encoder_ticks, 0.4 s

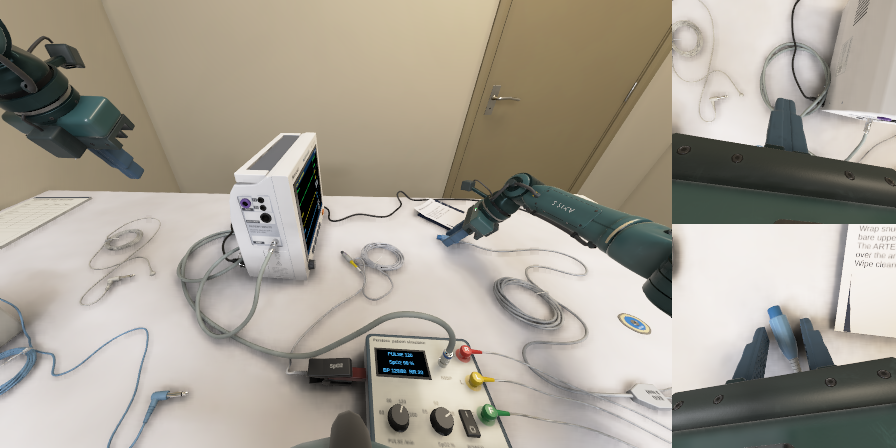R joints 83 38 -88 45 -65 68 -60, 655 -296 16, 25 45 -85, 87 -49 -1, 37. L joints 119 70 -85 105 -90 94 33, 474 365 276, 49 1 -87, -1 -100 -2, 0. Torso joints 226. Base. Camera 118 4 422, 82 4 -57, 5 -100 0
2995,2483,1047,2560,1307,2817,1362,37,3396,2849,1082,3240,1025,3123,2424,0,226,0,0,2048

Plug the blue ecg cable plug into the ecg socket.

2995,2483,1047,2560,1307,2817,1362,0,3397,2849,1082,3240,1025,3123,2424,0,226,0,0,2048
